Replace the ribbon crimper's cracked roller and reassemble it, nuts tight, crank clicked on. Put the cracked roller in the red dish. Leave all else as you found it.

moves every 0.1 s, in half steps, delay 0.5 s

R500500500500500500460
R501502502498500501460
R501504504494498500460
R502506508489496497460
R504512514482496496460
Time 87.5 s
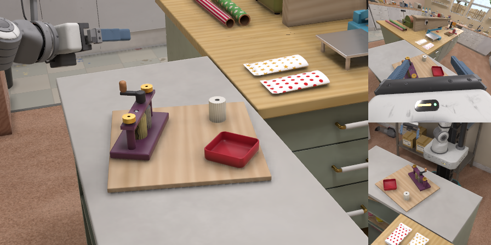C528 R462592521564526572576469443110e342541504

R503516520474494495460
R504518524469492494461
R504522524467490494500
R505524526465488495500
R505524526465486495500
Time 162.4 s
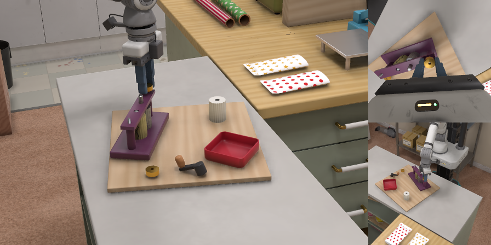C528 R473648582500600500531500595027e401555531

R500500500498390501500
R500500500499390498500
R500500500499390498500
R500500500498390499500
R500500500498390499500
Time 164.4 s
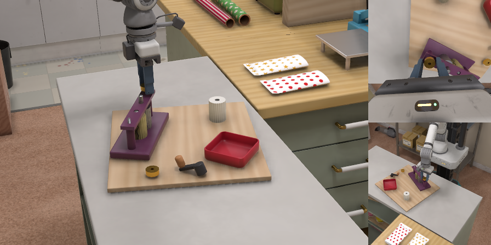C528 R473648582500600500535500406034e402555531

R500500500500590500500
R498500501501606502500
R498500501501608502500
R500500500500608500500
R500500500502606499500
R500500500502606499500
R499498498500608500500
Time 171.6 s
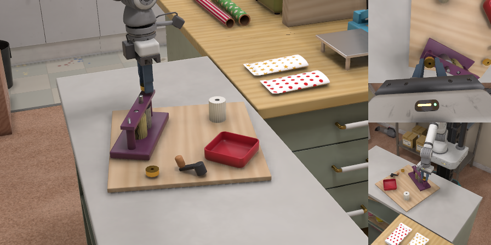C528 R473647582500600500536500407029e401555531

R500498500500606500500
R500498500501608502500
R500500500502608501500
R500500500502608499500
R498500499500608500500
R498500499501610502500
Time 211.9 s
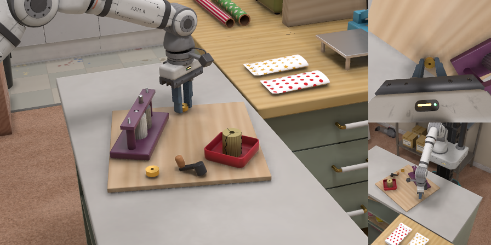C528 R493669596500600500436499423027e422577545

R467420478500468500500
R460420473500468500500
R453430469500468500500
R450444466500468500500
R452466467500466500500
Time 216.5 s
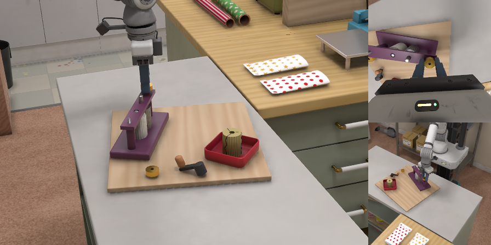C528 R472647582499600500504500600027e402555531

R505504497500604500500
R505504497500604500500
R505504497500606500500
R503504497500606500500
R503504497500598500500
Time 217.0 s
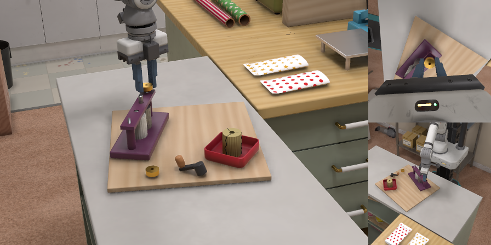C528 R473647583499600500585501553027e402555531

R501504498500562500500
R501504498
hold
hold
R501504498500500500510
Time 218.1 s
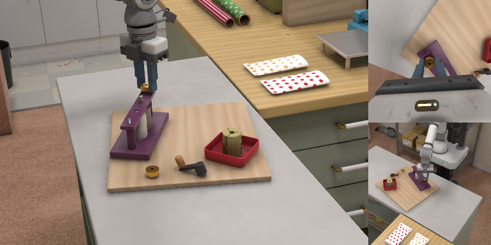C528 R473647583499600500577500437027e402555531

R500498500500392500500
R500498500498390501500
R498500499498390499500
R498500501500390500500
R500498500500390500500
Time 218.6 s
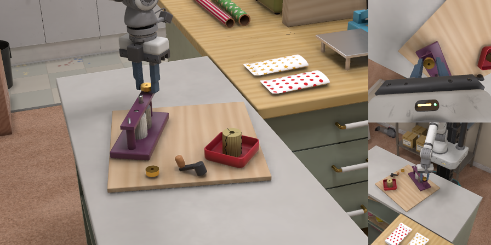C528 R473648582500600500590500457034e402555531

R502500499500390500500
R500500500498390501500
R500500500498390499500
R500500500499390498500
R498498499500390500500
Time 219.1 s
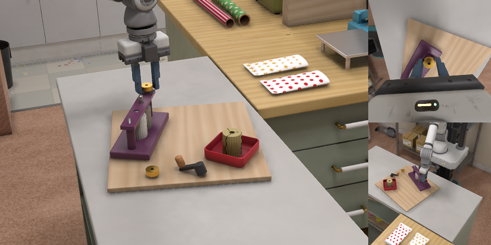C528 R473648582500600500584500555034e402555531

R499498498498390501500
R500500500498390501500
R500500500500390500500
R500500500500390500500
R500498500499390498500
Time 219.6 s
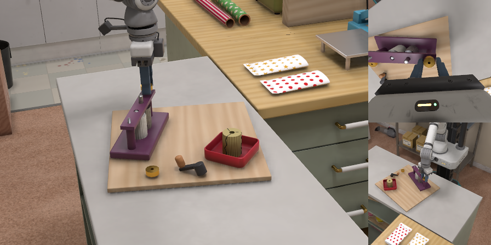C528 R473648582500600500506500600034e402555531

R500500500499390498500
R500500500498390499500
R500500500498390499500
R498500501498390501500
R500498500500390500500
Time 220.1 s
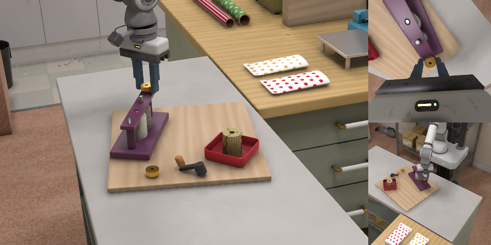C528 R473648582499600500412499547034e402555531

R500498500500390500500
R500500500500390500500
R500500500499390498500
R500500500499390498500
R498498501498390501500
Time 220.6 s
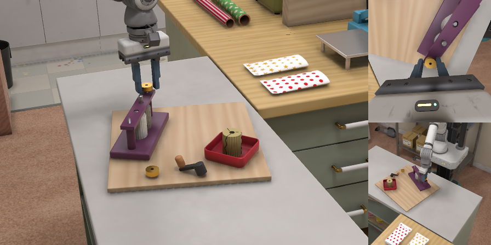C528 R473648582500600500415500447034e402555531

R500498500498416501500
R500500500500460500500
hold
hold
R500500500500500500491
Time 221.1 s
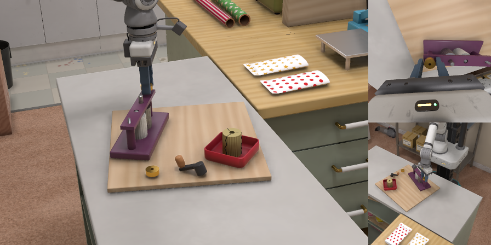C528 R473648582500600500502500400034e402555531

hold
hold
hold
R500500500500524500500
R500500500500568500494
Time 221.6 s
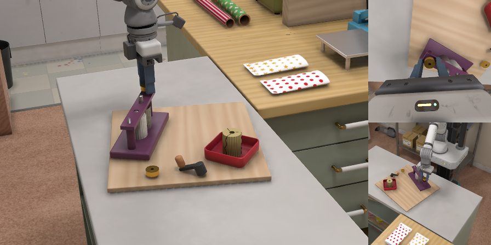C528 R473648582500600500540500408034e402555531

R500500500502600499500
R500500500502610499500
R500500500502610499500
R501500502502610501500
R501500502502610501500
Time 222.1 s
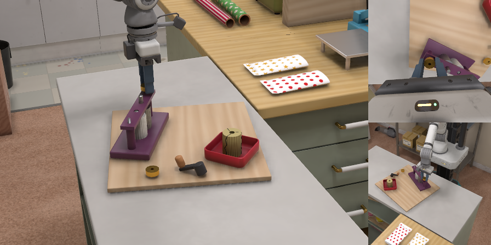C528 R473648582500600500527500404028e402555531

R501500502502610499500
R501500504502610499500
R501500504502610499500
R503500503502610499500
R503500503502610499500
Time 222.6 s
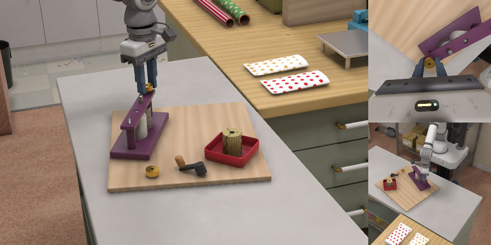C528 R473648582499600500431499427028e402555531

R503500503502610499500
R505500503502610499500
R505500503502610499500
R504500499502610499500
R502500499502610499500
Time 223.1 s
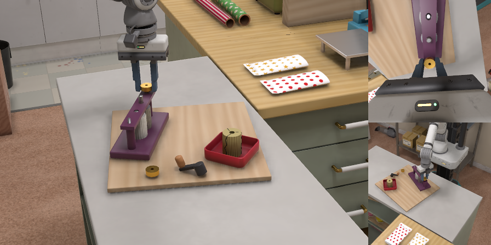C528 R473648582499600499402499522028e402555531

R502500499500610500500
R502500499500610500500
R502500499502610499500
R502500501502610499500
R502500501502610499500
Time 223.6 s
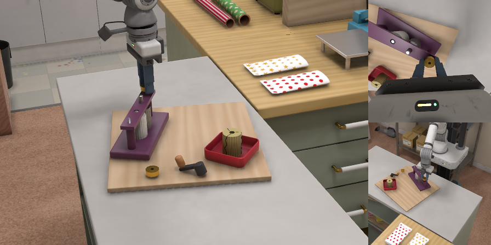C528 R473648582499600500469500595027e402555531

R502500501502610499500
R502500501502610499500
R502500501502610499500
R502500501502610499500
R502500501501612498500
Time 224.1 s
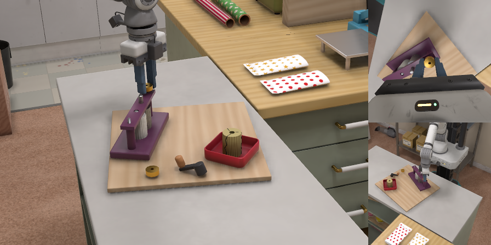C528 R473648582499600499566501575027e402555531

R504500501501612498500
R504500501502586499510
R504500501501540498507
R504500501501510498500
hold
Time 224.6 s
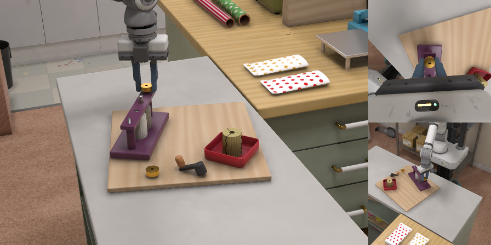C528 R473648582499600499598501481027e402556531

hold
hold
hold
hold
R500498500500456500500
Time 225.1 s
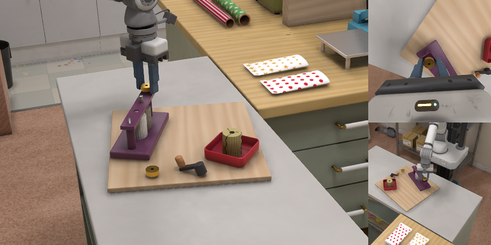C528 R473648582500600500577500436034e402555531

R500498500500410500500
R500500500498394501500
R500500500498394499500
R500500500499394498500
R498500501500394500500
R500500500498392501500
R500500500498392501500
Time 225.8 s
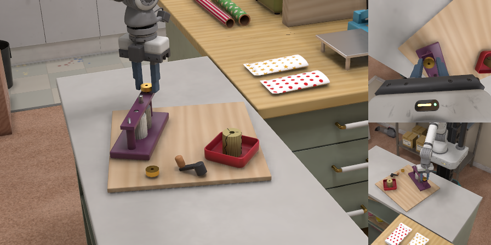C528 R473648582500600500594500465034e402555531

R500498500500394500500
R500498500500394500500
R500500500500394500500
R500500500498394499500
R499500498498392499500
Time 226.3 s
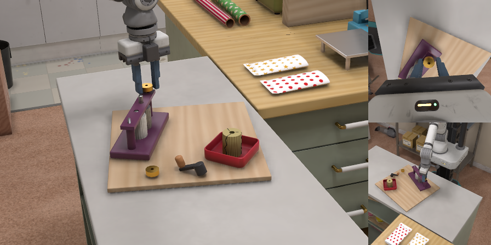C528 R473648582500600500580500560034e402555531

R498500501500392500500
R500500500500394500500
R500500500498394501500
R500500500498394499500
R500500500499394498500
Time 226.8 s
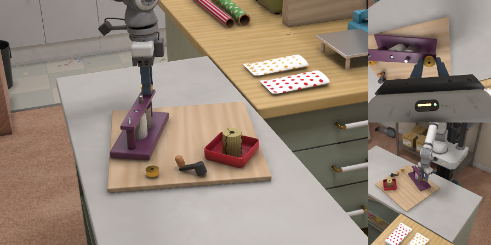C528 R473648582500600500492500600034e402555531

R499498498500394500500
R499498498498394501500
R500500500498392501500
R498500501500392500500
R500500500499394498500
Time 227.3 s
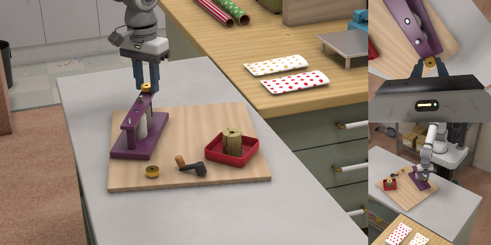C528 R473648582500600500411500546034e402555531

R500500500499394498500
R500500500500394500500
R500498500498394501500
R500498500498394499500
R498500501500400500500
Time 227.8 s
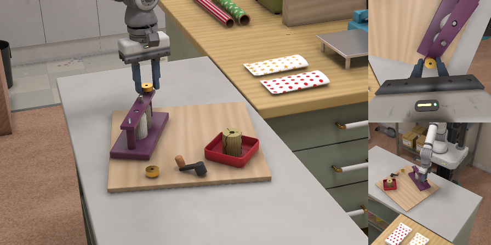C528 R473648582499600500414499450034e402555531

R500500500500438500500
R500500500500478500500
R500500500
R500500500500500500491
hold
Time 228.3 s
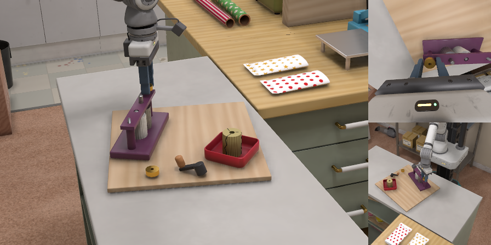C528 R473648582500600499496499400034e402555531

hold
hold
R500498500500508500500
R500498500500544500500
R500500500502584499495
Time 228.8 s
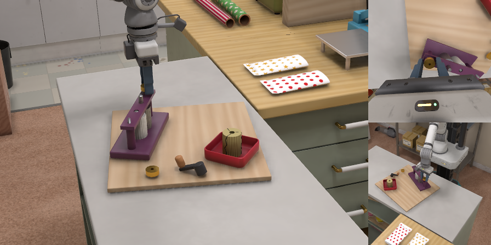C528 R473648582500600500524500403033e402555531

R498500501502604499500
R498500501502606499500
R499500502502606499500
R499500502502608501500
R499500504502608501500
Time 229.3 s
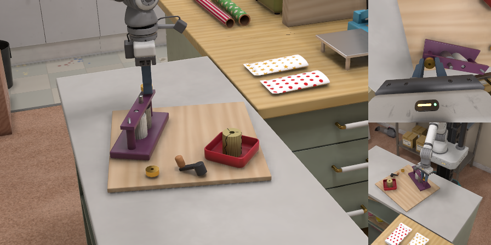C528 R473648582500600500501500400027e402556531

R501500504502606499500
R501500504502606499500
R502500506502606499500
R503500505502606499500
R503500505504608499500
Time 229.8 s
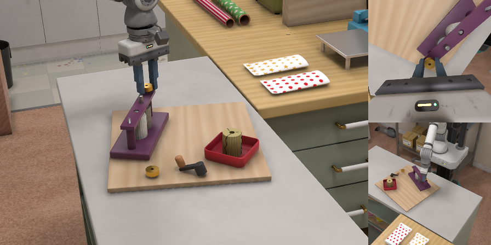C528 R473648582500600499416499446027e402555531

R505500505503608497500
R505500505501606498500
R507500504502606499500
R507500502502608499500
R507500502501608498500
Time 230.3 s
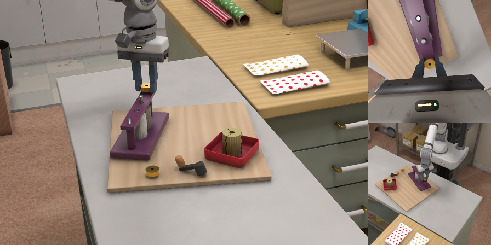C528 R473648582499600499409500542027e402555531

R507500502501606498500
R508500500501606498500
R508500500501606498500
R508500498501608498500
R508500498501608498500
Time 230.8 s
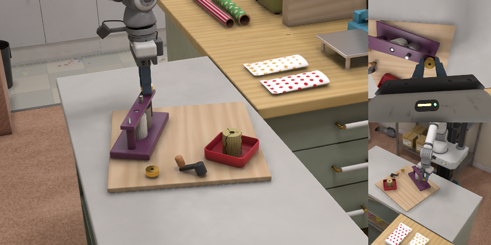C528 R472648582499600499487501599027e402555531

R507500496501606498500
R505500497501606498500
R505500497501608498500
R505500497500608500500
R503500495500606500500
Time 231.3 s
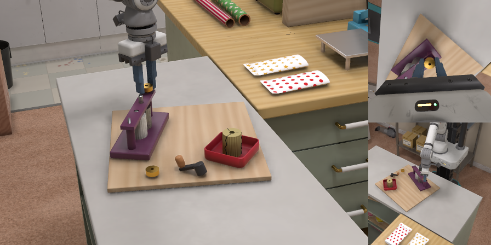C528 R472648583499600500577501564027e402556531

R503500495500598500510
R501500496500562500507
hold
R500498500500504500500
hold
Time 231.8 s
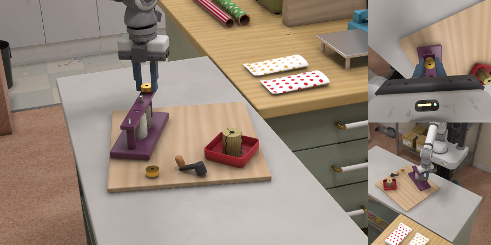C528 R473648583499600500595501469027e402556531

R500500500
hold
hold
hold
hold
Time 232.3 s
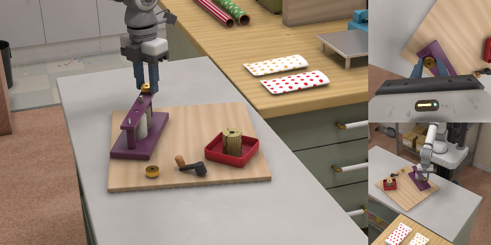C528 R473648582499600500577500436034e402555531

R500500500499454498500
R500500500499408498500
R500498500500390500500
R499498498498390501500
R499500498498390501500
R498500501500390500500
R500500500500390500500
R500500500499390498500
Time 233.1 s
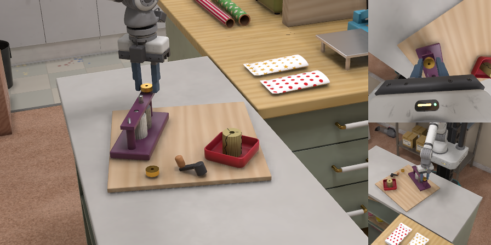C528 R473648582500600500597500475034e402555531

R500500500499390498500
R500498500498390501500
R500498500498390501500
R500500500498390501500
R500500500500390500500
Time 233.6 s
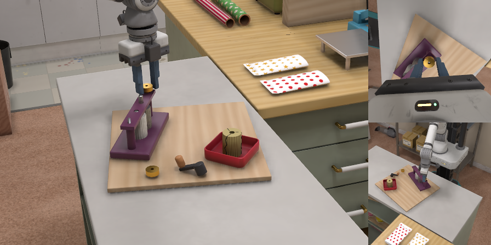C528 R473648582500600500570500571034e402555531

R500500500500390500500
R500500500499390498500
R500500500499390498500
R498500501498390501500
R499500498498390501500
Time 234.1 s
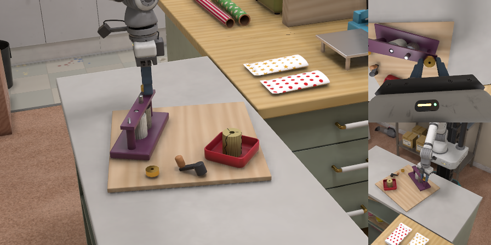C528 R473648582500600500474500597034e402555531

R500500500499390498500
R500498500499390498500
R500498500498390499500
R500500500498392501500
R500500500500390500500
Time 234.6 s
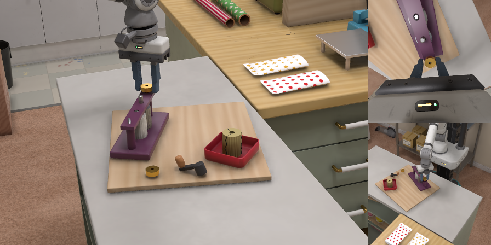C528 R473648582499600500404499527034e402555531

R500500500500390500500
R499500498499390498500
R500500500499390498500
R500498500498390501500
R500498500498398501500
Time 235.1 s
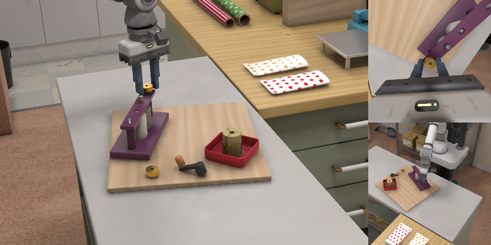C528 R473648582500600500428499431034e402556531

R500500500500436500500
hold
hold
R500500500500500500491
hold
